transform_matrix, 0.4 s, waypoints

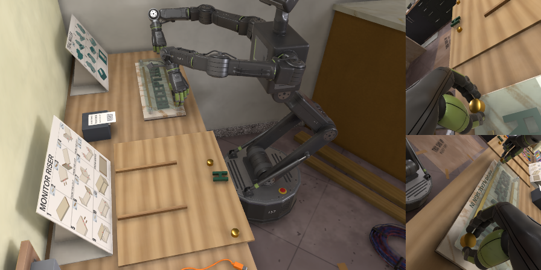R 519 -414 66, 0 1 -100, -8 100 1, 23, tips 15 28 124, 24 66 126, 6 65 126, -10 40 66, -21 39 59. L 514 58 65, 0 0 -100, 25 -97 0, 22, tips 15 -27 125, 23 -64 126, 6 -65 126, -10 -40 66, -21 -39 59. Base. Camera 689 1367 984, -17 -74 -65, -98 21 1
right matrix: -0.997 -0.081 -0.001 0.519 -0.081 0.997 0.007 -0.414 0.001 0.007 -1.000 0.066; gripper: 0.023; thumb: 0.015 0.028 0.124; index: 0.024 0.066 0.126; middle: 0.006 0.065 0.126; ring: -0.010 0.040 0.066; little: -0.021 0.039 0.059
left matrix: 0.968 0.249 -0.004 0.514 0.249 -0.968 -0.002 0.058 -0.005 0.001 -1.000 0.065; gripper: 0.022; thumb: 0.015 -0.027 0.125; index: 0.023 -0.064 0.126; middle: 0.006 -0.065 0.126; ring: -0.010 -0.040 0.066; little: -0.021 -0.039 0.059
base: 0.000 0.000 0.000

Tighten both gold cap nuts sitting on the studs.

right matrix: -0.855 0.519 -0.001 0.518 0.519 0.855 -0.003 -0.416 -0.001 -0.003 -1.000 0.065; gripper: 0.005; thumb: 0.016 0.038 0.122; index: 0.023 0.060 0.124; middle: 0.006 0.060 0.124; ring: -0.010 0.040 0.063; little: -0.021 0.039 0.056
left matrix: 0.934 -0.357 0.000 0.514 -0.357 -0.934 -0.004 0.057 0.001 0.003 -1.000 0.065; gripper: 0.006; thumb: 0.016 -0.038 0.122; index: 0.023 -0.060 0.124; middle: 0.006 -0.061 0.124; ring: -0.010 -0.040 0.063; little: -0.020 -0.039 0.056
